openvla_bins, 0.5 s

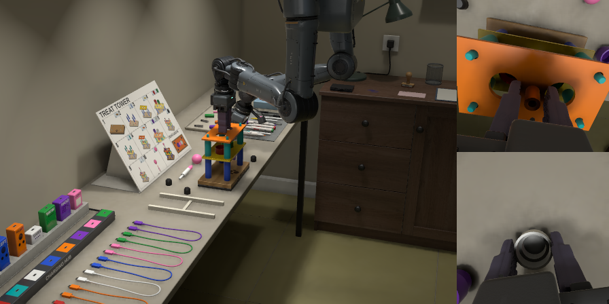R 14 -52 2503, -32 83 45, 32 -35 88, 42. L -13 -85 2184, -1 93 37, 32 -35 88, 30. Base. Camera 926, 0 -93 -37

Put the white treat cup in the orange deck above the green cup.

132 111 113 128 118 124 111 127 110 118 128 128 128 82 128 128 128
